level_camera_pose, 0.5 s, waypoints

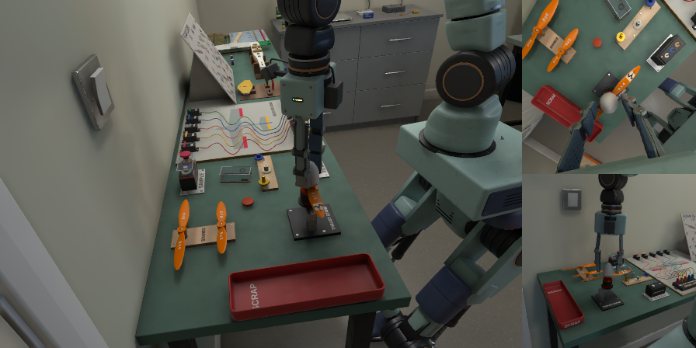R 62 353 521, 1 100 0, 46 0 89, 54. Camera 494, -4 57 82, 100 8 0
R516588380501600500546500589054

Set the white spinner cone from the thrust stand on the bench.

R516589380500600500546500589014
